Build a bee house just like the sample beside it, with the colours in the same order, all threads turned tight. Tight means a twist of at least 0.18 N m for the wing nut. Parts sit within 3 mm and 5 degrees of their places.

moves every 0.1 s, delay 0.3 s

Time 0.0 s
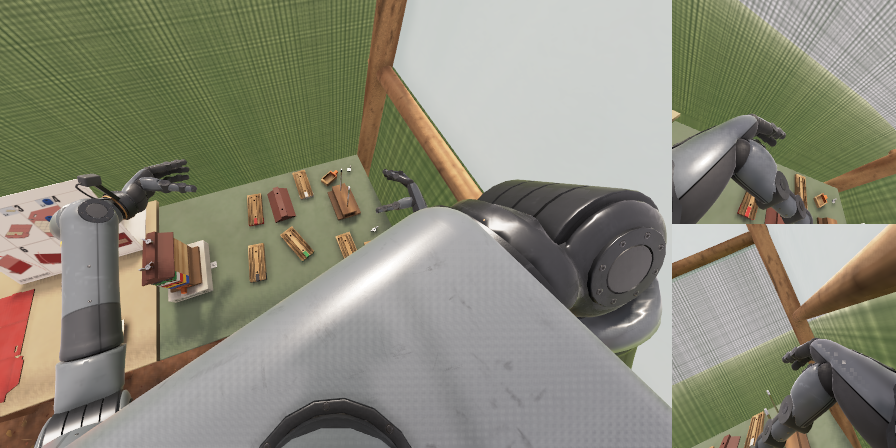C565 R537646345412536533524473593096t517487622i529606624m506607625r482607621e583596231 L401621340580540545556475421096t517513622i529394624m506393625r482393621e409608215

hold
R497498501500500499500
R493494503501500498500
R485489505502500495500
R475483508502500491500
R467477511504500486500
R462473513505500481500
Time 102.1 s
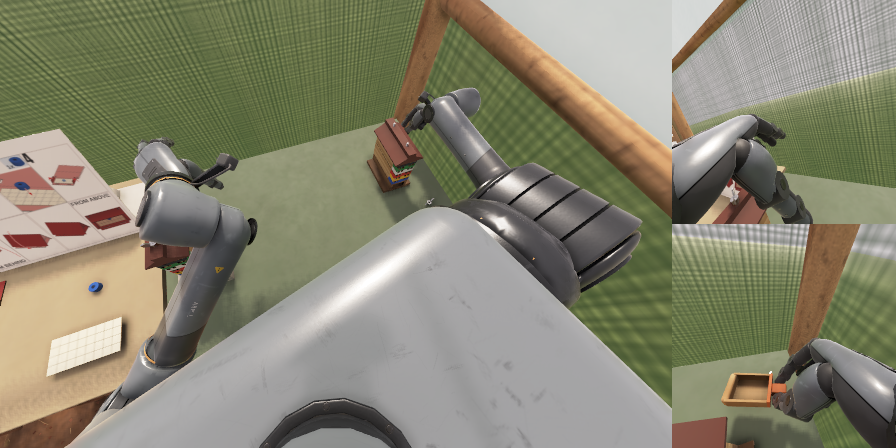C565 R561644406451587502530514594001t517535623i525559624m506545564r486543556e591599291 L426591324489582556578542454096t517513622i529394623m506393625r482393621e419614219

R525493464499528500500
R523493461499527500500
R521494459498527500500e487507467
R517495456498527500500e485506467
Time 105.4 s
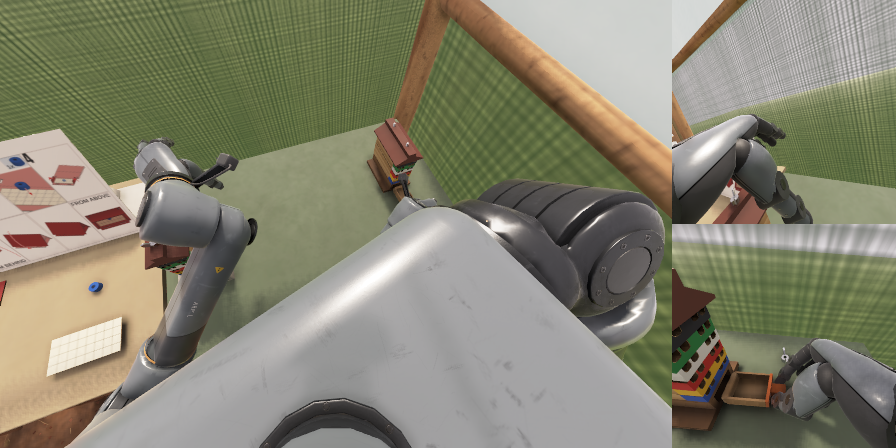C565 R559655337484586549599512511001t517534624i525559625m506545564r486543557e581599233 L426591324489582556578542454096t517513622i529394623m506393625r482393621e419614219

R498499504
R498499504
R498500504
hold
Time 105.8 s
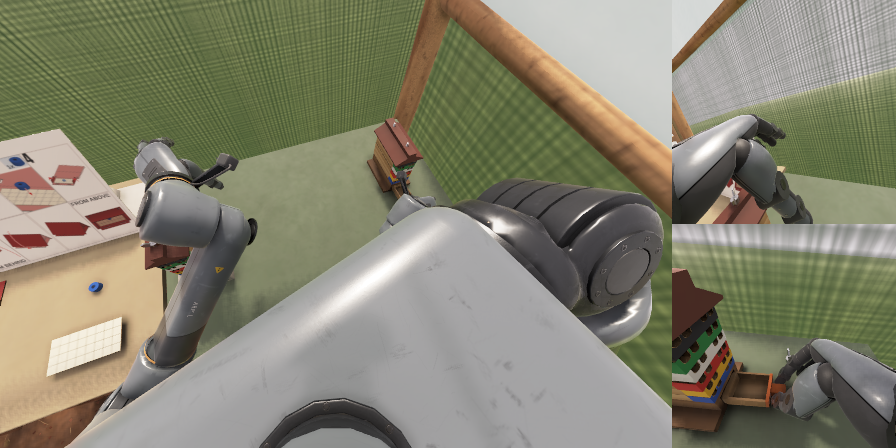C565 R558655339484586549599512510001t517534624i525559625m506545564r486543557e581600234 L426591324489582556578542454096t517513622i529394623m506393625r482393621e420614219

hold
hold
R499500503e503501505
R497500507
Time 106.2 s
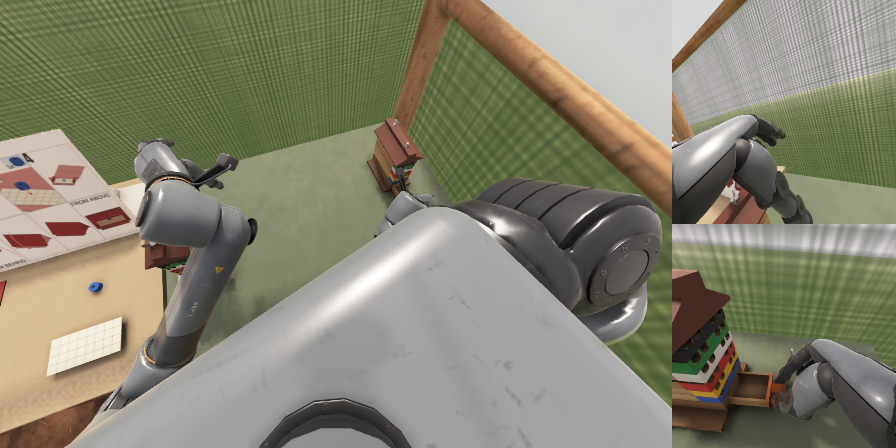C565 R557655340484586549599512510001t517534624i525559625m506545564r486543557e580601235 L426591324489582556578542454096t517513622i529394623m506393625r482393621e420614219

R496500512
R495499515
R494499516
R495500515
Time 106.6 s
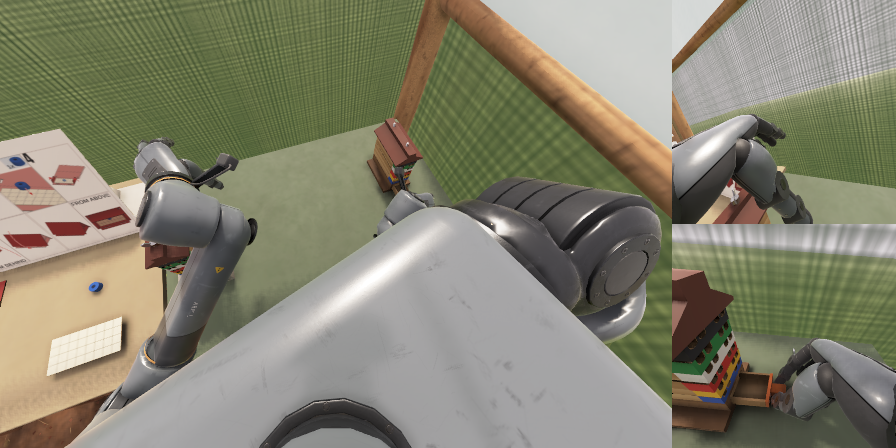C565 R557655342484586549599513510001t517534624i525559625m506545564r486543557e581602237 L426590324489582556578542454096t517513622i529394623m506393625r482393621e419614219

R496500513
R496500511
R496500509
R497501507t500507498
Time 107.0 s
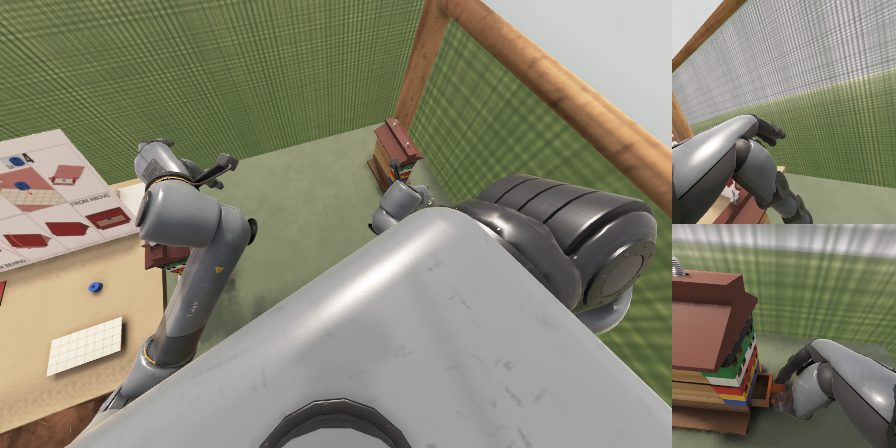C565 R555655348484586548599512510001t517534624i525559625m506545564r486543557e578606243 L426591324489582556578542454096t517513622i529394623m506393625r482393621e420614219

R498500505
R499500503t500505498i499495498e503500505
Rt501501500i500498500e503500504
Rt501499500i500501500
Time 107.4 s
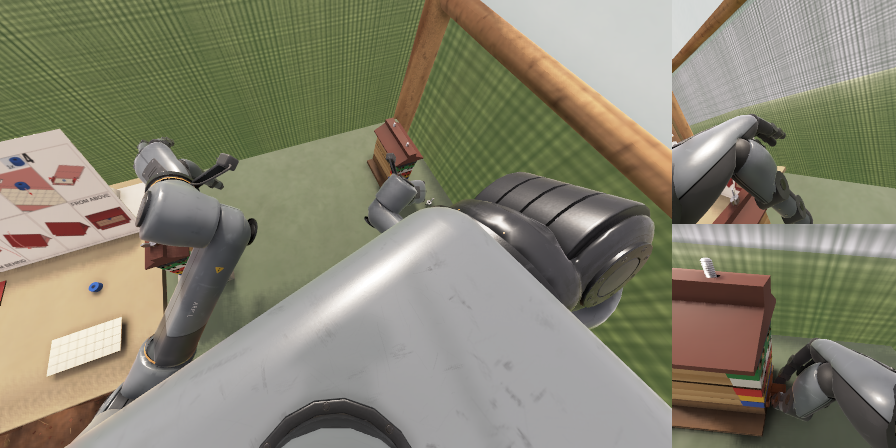C565 R553655352484586549599512510001t517534624i525559625m506545564r486543557e577609247 L426591324489582556578542454096t517513622i529394623m506393625r482393621e420614219

Rt501499500i500501500
Rt501498500i500502500
Rt500498500i500503500
Rt500494500i500506500m500500502r500499501
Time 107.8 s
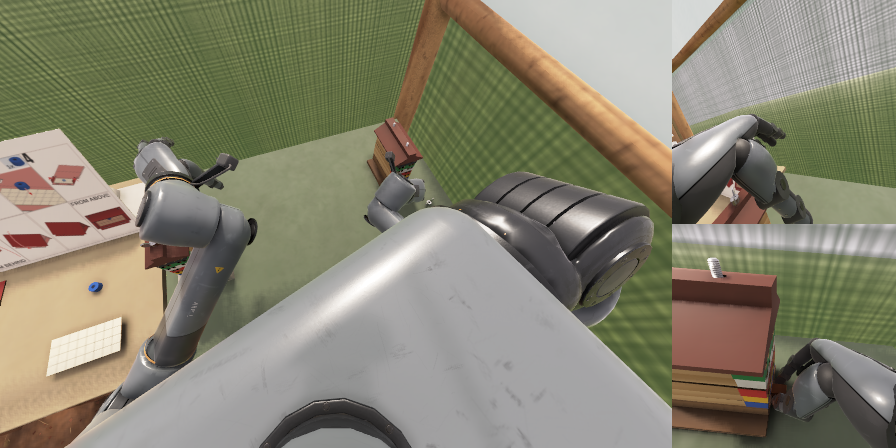C565 R553655353484586549599512510003t517533624i525560625m506545564r486543557e577609249 L426590324489582556578542454096t517513622i529394623m506393625r482393621e419614219

Rt500494500i501506500m500499505r500499504
R500500500m500499507r500499505
Rm500499507r500499505
Rt500497500m500500505r500499505
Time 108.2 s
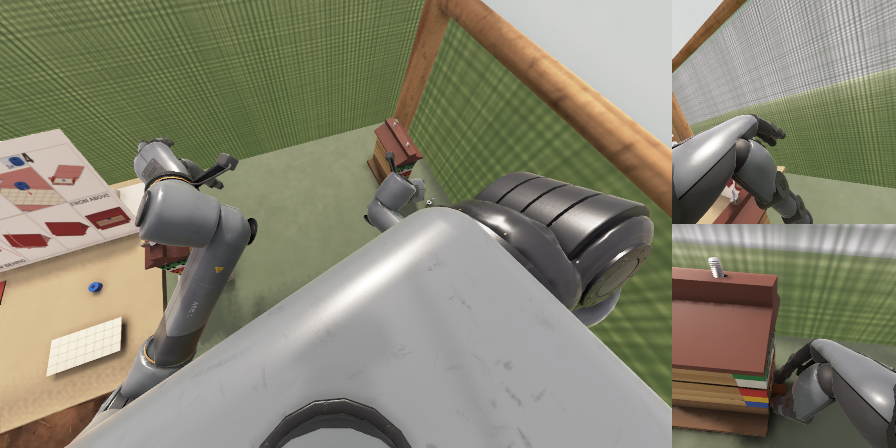C565 R553655353484586549599512510010t517528624i525566625m506544567r487542559e577609248 L426590324489582556578542454096t517513622i529394623m506393625r482393621e419614219

Rm500500503r500499504
Rr500499503
Rt500498500m500500501
hold
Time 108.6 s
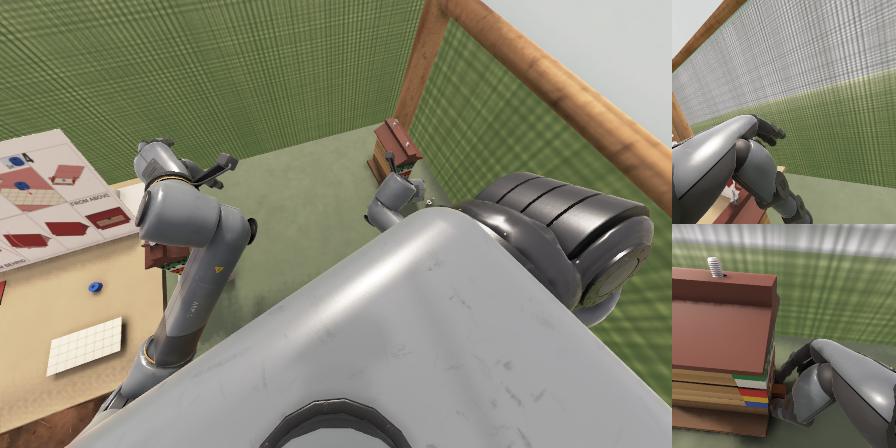C565 R553655353484586549599512510013t517526623i525567625m506544573r487541565e577609248 L426590324489582556578542454096t517513622i529394623m506393625r482393621e419614219

hold
R501498497
R503496494
R507492490t500500501
R512486489
R521481495t500501500
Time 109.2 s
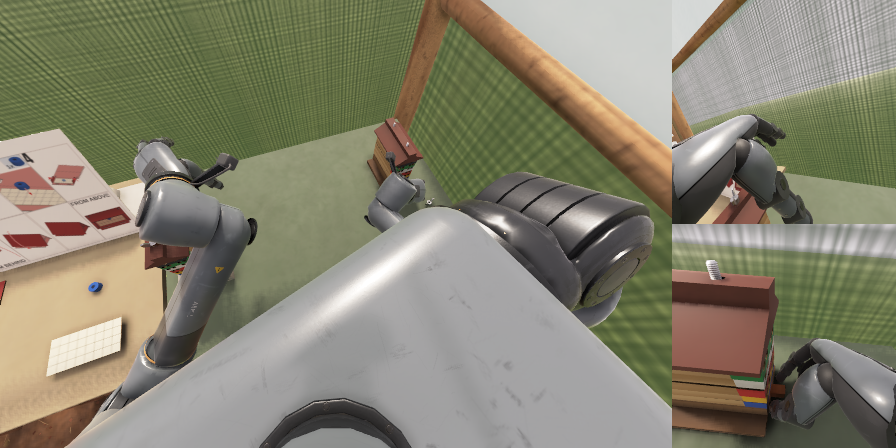C565 R553654352484586549599512511015t517524623i525568625m506544575r487540567e578608247 L426590324489582556578542454096t517513622i529394623m506393625r482393621e420614219

R530478504e515488495
R536476515e517490504
R537475523500498499500t500504500i499496500e516494512
R531479529499494499500t500505500i499494500e516496519
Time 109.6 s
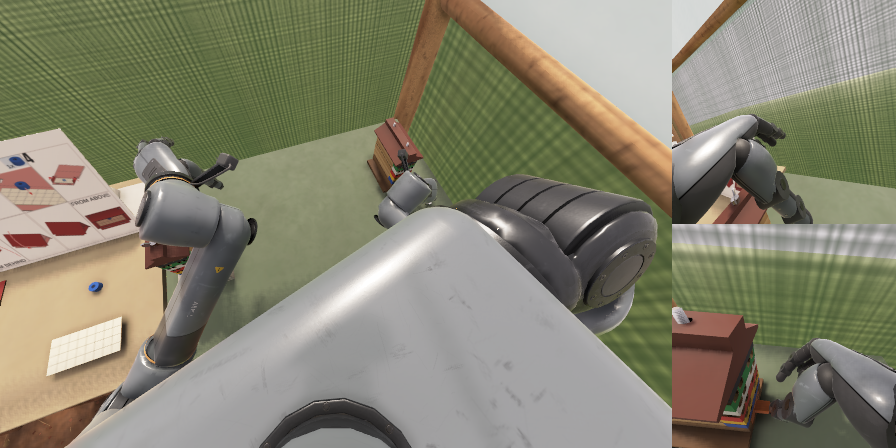C565 R562647350484586549599513511014t517525624i525568625m506544575r487540567e582604243 L426590324489582556578542454096t517513622i529394623m506393625r482393621e420614219

R522484533498490498500t500505500e518494525
R511491533497484497500i500496499
R502497532495478497500t501507498i500492497m500500498r500500498
R496502529495475496500t500501500i500500499m500500501r500500501
